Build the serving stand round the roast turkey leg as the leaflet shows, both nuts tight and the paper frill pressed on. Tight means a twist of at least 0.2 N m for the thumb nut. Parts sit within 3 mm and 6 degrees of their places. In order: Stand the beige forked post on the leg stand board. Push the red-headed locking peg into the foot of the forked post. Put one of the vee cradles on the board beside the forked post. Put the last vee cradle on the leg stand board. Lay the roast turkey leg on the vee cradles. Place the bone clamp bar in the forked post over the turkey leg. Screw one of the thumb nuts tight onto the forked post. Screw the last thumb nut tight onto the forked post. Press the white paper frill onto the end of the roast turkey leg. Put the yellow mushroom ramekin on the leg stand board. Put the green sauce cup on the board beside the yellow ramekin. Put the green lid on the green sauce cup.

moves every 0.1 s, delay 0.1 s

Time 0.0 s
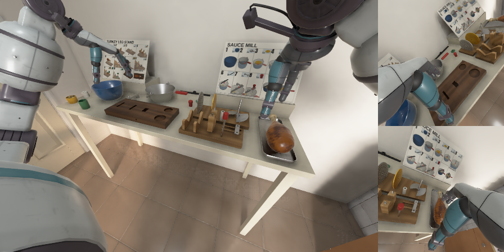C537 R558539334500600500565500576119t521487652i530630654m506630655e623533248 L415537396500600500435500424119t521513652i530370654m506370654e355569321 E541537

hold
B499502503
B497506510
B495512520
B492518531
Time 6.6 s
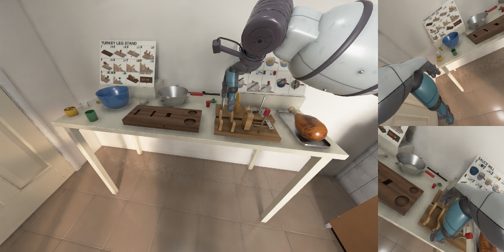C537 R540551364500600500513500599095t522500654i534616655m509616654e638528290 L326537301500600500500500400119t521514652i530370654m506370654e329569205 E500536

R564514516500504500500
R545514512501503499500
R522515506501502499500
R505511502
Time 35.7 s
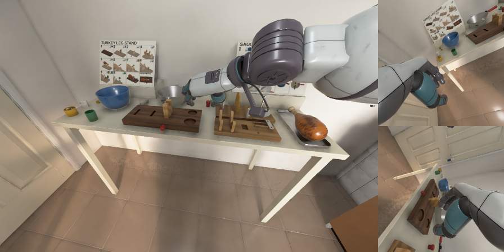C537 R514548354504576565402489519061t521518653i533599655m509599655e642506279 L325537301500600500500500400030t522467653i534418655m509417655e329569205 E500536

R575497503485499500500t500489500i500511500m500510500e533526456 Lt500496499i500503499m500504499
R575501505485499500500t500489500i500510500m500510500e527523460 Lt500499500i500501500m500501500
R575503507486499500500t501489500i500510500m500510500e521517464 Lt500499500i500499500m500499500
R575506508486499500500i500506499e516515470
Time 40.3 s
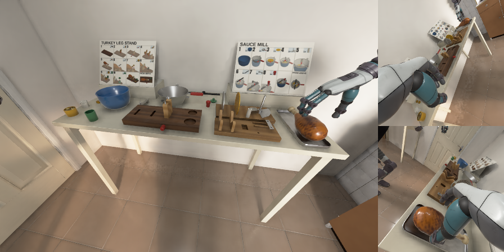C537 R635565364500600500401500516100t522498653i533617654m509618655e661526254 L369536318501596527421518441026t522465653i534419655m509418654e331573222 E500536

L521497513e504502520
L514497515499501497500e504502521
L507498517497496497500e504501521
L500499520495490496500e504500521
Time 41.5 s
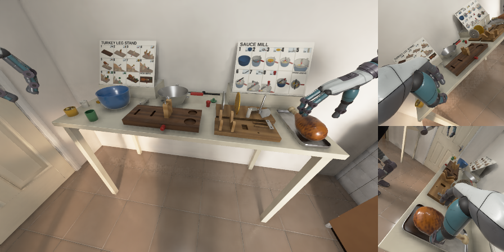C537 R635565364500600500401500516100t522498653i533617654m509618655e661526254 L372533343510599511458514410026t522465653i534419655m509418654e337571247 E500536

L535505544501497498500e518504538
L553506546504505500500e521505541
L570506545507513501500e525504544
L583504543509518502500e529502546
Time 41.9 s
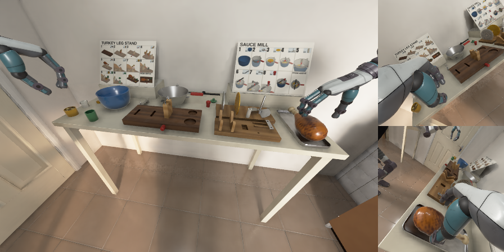C537 R635565364500600500401500516100t522498653i533617654m509618655e661526254 L385535360513599510465514408026t522465653i534419655m509418654e344571263 E500536

L592502538510521504500e531499546
L596500532510521504500e533496546
L599498526511522504500e534493544
L599496520511522504500e534488542
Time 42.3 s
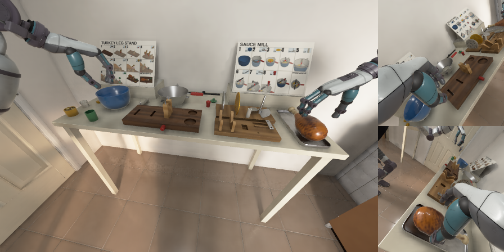C537 R635566364500600500401500516100t522498653i533617654m509618655e661526254 L420536375511598518441521422026t522465653i534419655m509418654e356570282 E500536

L598494514511521505500e535486540
L596494508511520505500e536484538
L594494503512520505500e535483534
L590496498512519506500e534481531
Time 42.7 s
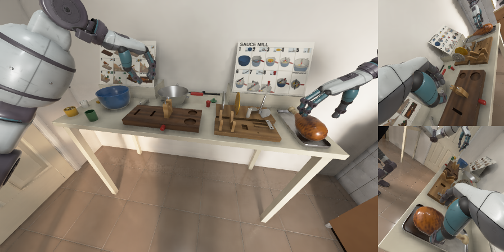C537 R635565364500600500401500516100t522498653i533617654m509618655e661526254 L458534382510596528420524445026t522465653i534419655m509418654e370563298 E500536

L585496494511518506500e533478528
L581498490510517506500e534478526
L576499487510517506500e533478523
L571501485510516506500e531478520
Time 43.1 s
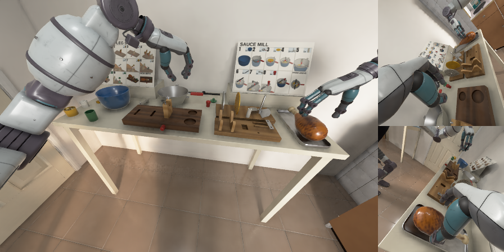C537 R635565364500600500401500516100t522498653i533617654m509618655e661526254 L493532381509592539407522470026t522465653i534419655m509418654e384554310 E500536

L565502485509515506500e528478517
L559503484509514505500e527478515
L554505483508513505500e526480513
L548505483507512505500e524481511
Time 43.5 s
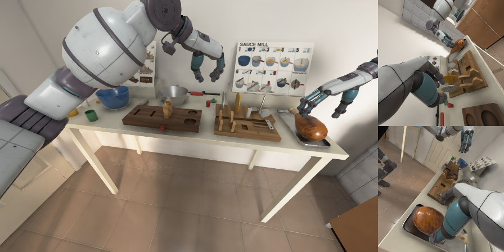C537 R635566364500600500401500516100t522498653i533617654m509618655e661526254 L519532375509587549401515492026t522465653i534419655m509418654e396544318 E500536

L543506484507510505500e522482509
L537506486506509504500e519483507
L532506487505508504500e517485506
L527506488505508504500e515487505
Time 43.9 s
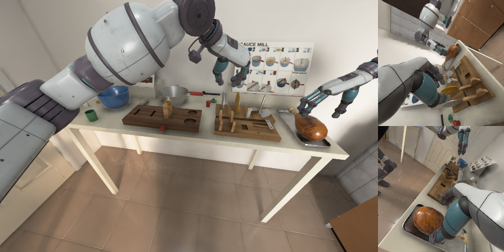C537 R635566364500600500401500516100t522498653i533617654m509618655e661526254 L537535369510583556401507507026t522465653i534419655m509418654e405536322 E500536

L522506490504506503500e514489504
L518504491503505502500e511491503
L514503493502504502500e508492502
L510503495502503502500e505493501
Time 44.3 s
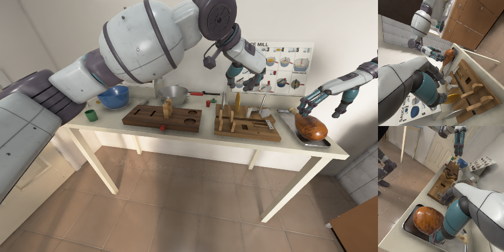C537 R635565364500600500401500516100t522498653i533617654m509618655e661526254 L546536365511580559401502516026t522465653i534419655m509418654e411531323 E500537

L506502498
hold
hold
hold
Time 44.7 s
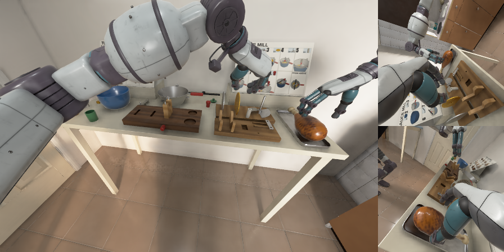C537 R635566364500600500401500516100t522498653i533617654m509618655e661526254 L549538364511579560402500518026t522465653i534419655m509418654e413530324 E500536

L500523500
L500548501
L500565501500501500500
L500562502e491535497
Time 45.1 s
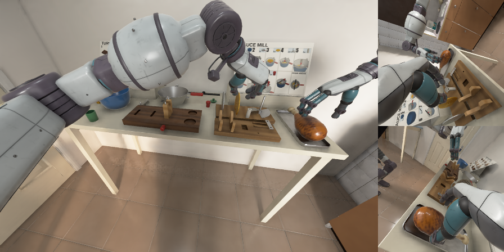C537 R635566364500600500401500516100t522498653i533617654m509618655e661526255 L549546364511579560402500518026t522465653i534419655m509418654e412535324 E500536

L500552501e491529496
L500541500500500499500e493523496
L500525499e496516497
L500515500
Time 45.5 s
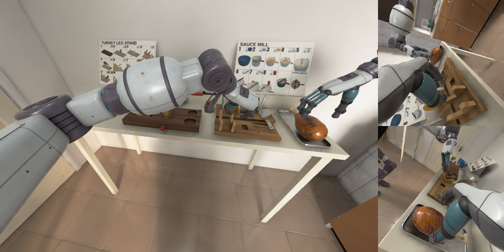C537 R635566364500600500401500516100t522498653i533617654m509618655e661526254 L549567365512579560402500519026t522465653i534419655m509418654e409547322 E500537

L500506500
hold
L500500500
hold
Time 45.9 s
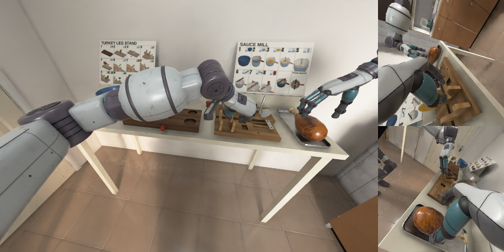C537 R635566364500600500401500516100t522498653i533617654m509618655e661526254 L549572365512579560402501519026t522465653i534419655m509418654e408550322 E500536

hold
L500509500
L499518500500500501500
L499524500
L499522500
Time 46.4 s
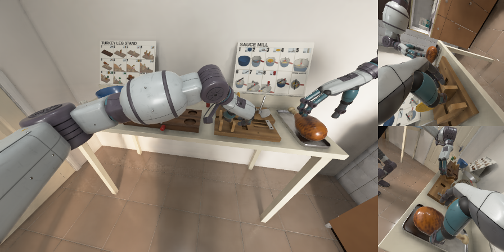C537 R635566364500600500401500516100t522498653i533617654m509618655e661526254 L549576365512579560402500519026t522465653i534419655m509418654e408552322 E500536

L500518500
L500512500
L500506500
hold
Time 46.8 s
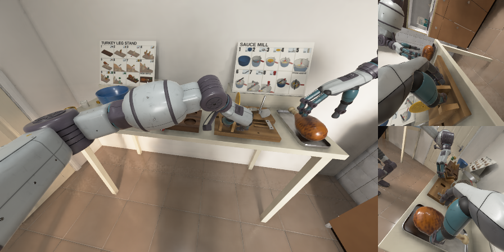C537 R635566364500600500401500516100t522498653i533617654m509618655e661526254 L549582365512579560402500519026t522465653i534419655m509418654e408556321 E500536

hold
Lt500499500i500501500m500502500
Lt500495500i500505500m500505500
hold
Lt500496500i500505500m500505500
Lt499496500i500505500m500505500
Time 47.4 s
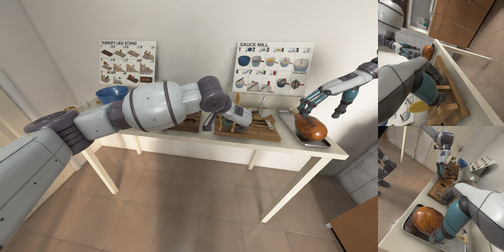C537 R635566364500600500401500516100t522498653i533617654m509618655e661526254 L549583365512579560402500519018t522461653i534422655m509422654e408557321 E500536

Lt499496500i500505500m500505500
Lt500496500i500505500m500505500
Lt500501500i500505500m500505500
Lt500496499i500502499m500501499
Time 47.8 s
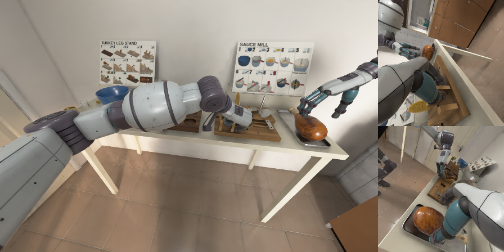C537 R635566364500600500401500516100t522498653i533617654m509618655e661526254 L549583365512579560402500519010t521458653i534428655m509428655e408557321 E500536

L500498500t501489497i499503498m499503498
L500493500t502482494i498505497m499505496
L500480500i498507498m499507497
L500466499i499508498e502478504
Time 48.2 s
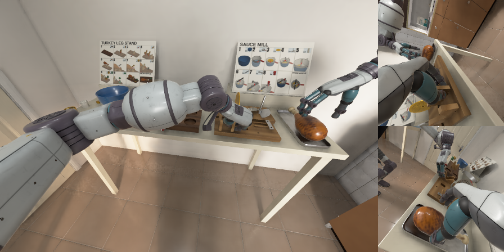C537 R635566364500600500401500516100t522498653i533617654m509618655e661526254 L549581365512579560402500519007t521456653i534428654m509429654e408556321 E500536

L492456501i499509497m500508497e495473502
L478453505e485472498
L460460510e471479491
L446473513e459487484
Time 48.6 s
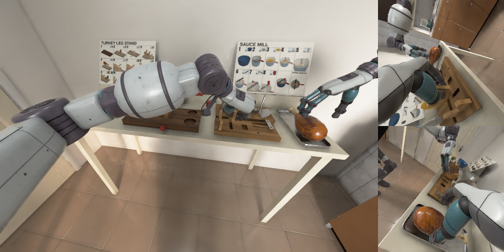C537 R635566364500600500401500516100t522498653i533617654m509618655e661526254 L545566365512579561402500519007t521456653i534429654m509428654e405547321 E500536

L438483515e453495479
L436488516e452498476
L436489516500499500500e453499474
L436490515e456499473
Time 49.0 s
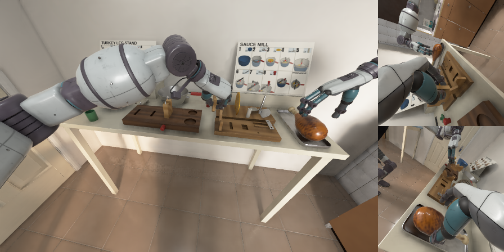C537 R635565364500600500401500516100t522498653i533617654m509618655e661526254 L523557371512579561402500519007t521456653i534429654m510429654e388543314 E500536

L436490515e460500473
L436489516e462499472
R500500500 L436488516
L436489516
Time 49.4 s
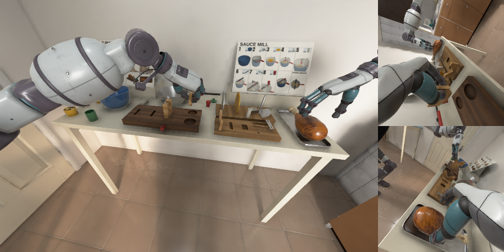C537 R635565364500600500401500516100t522498653i533617654m509618655e661526254 L497552377512578561402500519007t521456653i534429654m510429654e371543303 E500536

L436489515
L436490515e474497475
L436493515500499501500e476497475
L437498516e479500477
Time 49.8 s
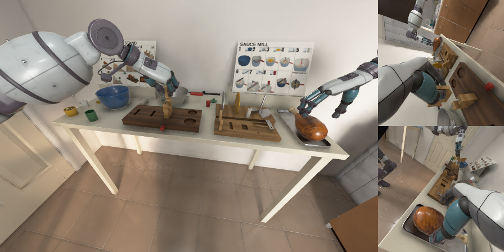C537 R635565364500600500401500516100t522498653i533617654m509618655e661526254 L472548383512579561402500519007t521456653i534429654m510429654e359543292 E500536

L445514513e481507477
L459536510e484515479
L477551506e488519482
L490557503e492521486
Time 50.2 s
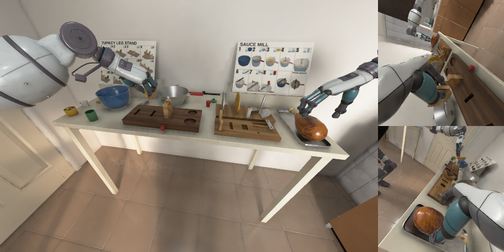C537 R635565364500600500401500516100t522498653i533617654m509618655e661526254 L450553388511579561402500518007t521456653i534429654m510429654e351546283 E500536

L499546501
L501529500
L500513499
L500505499
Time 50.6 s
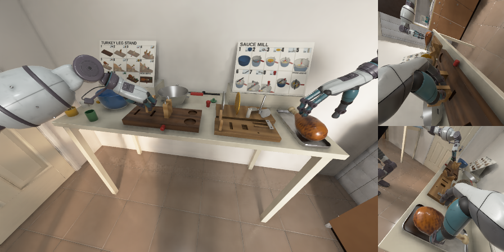C537 R635566364500600500401500516100t522498653i533617654m509618655e661526254 L447571389511579561402500518007t521456653i534429654m510429654e349553279 E500536

L500502500
hold
hold
L500500500
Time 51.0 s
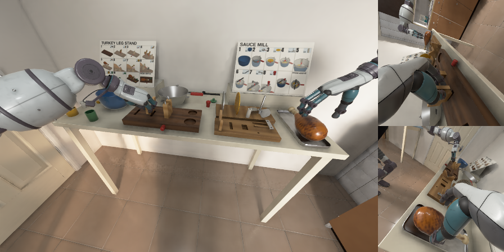C537 R635566364500600500401500516100t522498653i533617654m509618655e661526254 L447573389511579561402500518007t521456653i534429654m510429654e349554279 E500536

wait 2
L500503500501501497500
L499505500502502495500
L498505499502501495500
hold
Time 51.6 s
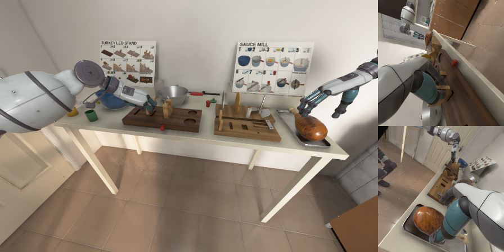C537 R635566364500600500401500516100t522498653i533617654m509618655e661526254 L447574389514578561402502519007t521456653i534429654m510429654e348555277 E500536

hold
hold
hold
Lt502485496i499507498m499509496
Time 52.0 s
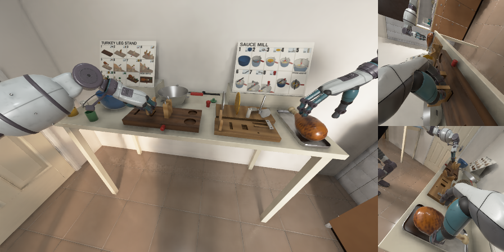C537 R635566364500600500401500516100t522498653i533617654m509618655e661526254 L447574389516577562402505519007t521456653i534429654m510429654e348556276 E500536

hold
L500501501500501500500
L501502501
L501502501
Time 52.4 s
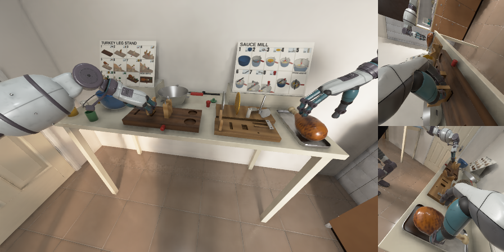C537 R635566364500600500401500516100t522498653i533617654m509618655e661526254 L447574389516577562402505520007t522456653i534429655m510429654e348556276 E500536

L501502500
L500503500
L500505500
L500505500
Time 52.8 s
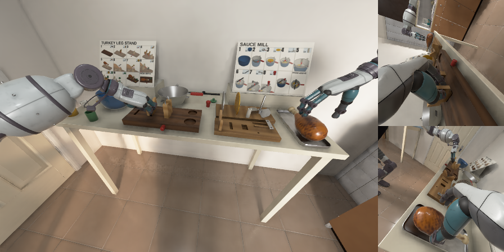C537 R635566364500600500401500516100t522498653i533617654m509618655e661526254 L447576389516577562402505520007t522456653i534429655m510429654e348557277 E500536

L500506500
hold
hold
hold
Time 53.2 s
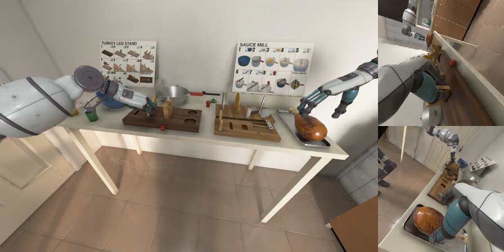C537 R635566364500600500401500516100t522498653i533617654m509618655e661526255 L447576389517576563402505520006t521456653i534429655m510429654e348557276 E500536

L500503502
L500500502
L501498502
L501497501
L500497500
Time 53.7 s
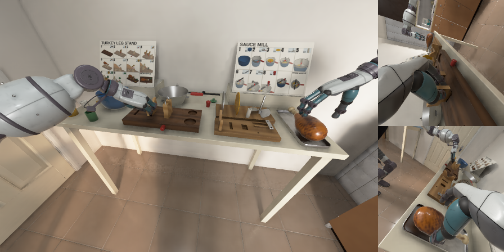C537 R635566364500600500401500516100t522498653i533617654m509618655e661526254 L447576389517577562402505520007t522456653i534429655m510429654e348557277 E500536

hold
hold
hold
hold
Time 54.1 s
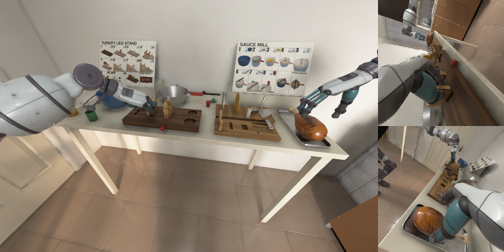C537 R635566364500600500401500516100t522498653i533617654m509618655e661526254 L447575389516577562402505520007t522456653i534429655m510429654e348557277 E500536

L500499500499500502500
L500499499499499503500
hold
L500501500
L500503500
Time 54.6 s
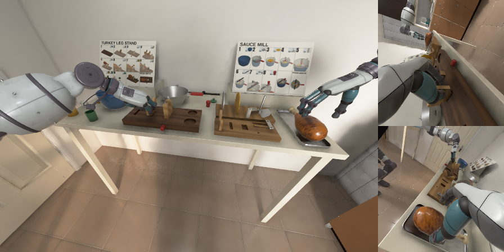C537 R635566364500600500401500516100t522498653i533617654m509618655e661526254 L447575389514578562402502519007t522456653i534429655m510429654e349556277 E500536

L500505500e499499499
L500505500e499498499
L500503500
hold
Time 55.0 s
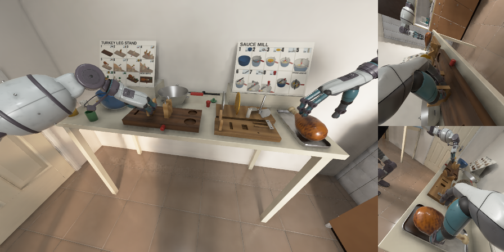C537 R635566364500600500401500516100t522498653i533617654m509618655e661526254 L447576389514578562402502519007t522456653i534429655m510429654e348556277 E500536

hold
hold
L500504500
L500508500
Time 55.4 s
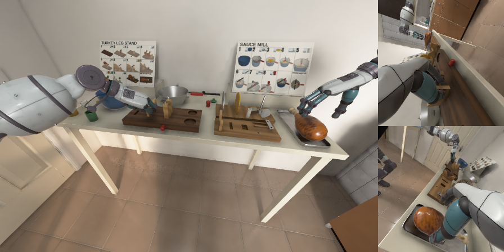C537 R635566364500600500401500516100t522498653i533617654m509618655e661526254 L447577389514578562402502519007t522456653i534429655m510429654e348556277 E500536

L500510500
L500507500t501489496i498506498m499506497
Lt500496499i499502499m500502499
L500500500500501501500t500501500i500499500m500499500
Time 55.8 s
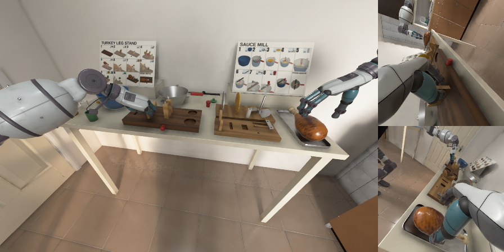C537 R635566364500600500401500516100t522498653i533617654m509618655e661526254 L447580389514578561402502519007t522457653i534429655m509429654e348557277 E500536

hold
Li500499500m500499500
Lt500501500i500499500
Lt500503500i500497500m500497500
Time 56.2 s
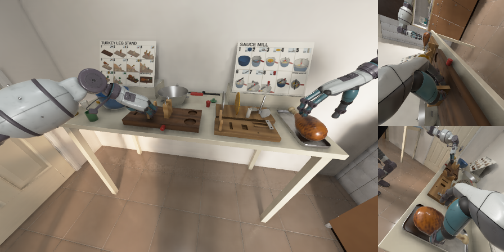C537 R635566364500600500401500516100t522498653i533617654m509618655e661526254 L447580389514578561402501520011t521458653i534427655m510427655e349557277 E500536

Lt500507500i500493500m500493500
hold
Lt500503500
L500499500m499499500
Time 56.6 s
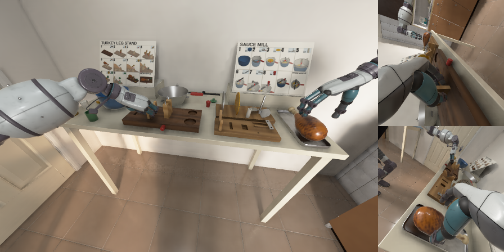C537 R635566364500600500401500516100t522498653i533617654m509618655e661526254 L447580389514578561402501520023t521464653i534420655m510420655e349557277 E500536

L500492500
L500481500
L500463499
L505453498e503481509
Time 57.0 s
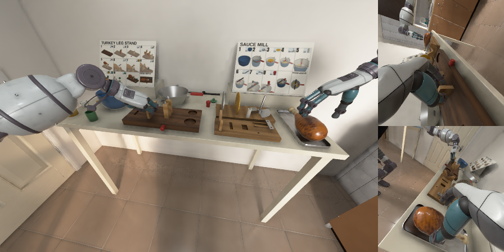C537 R635566364500600500401500516100t522498653i533617654m509618655e661526254 L447575389514578561402501520024t521465653i534420655m509420655e349556277 E500536

L524454494e508481515
L544468489t500501500i500499500m500499500e514485521
L560485486e519492525
L564496485e523497527
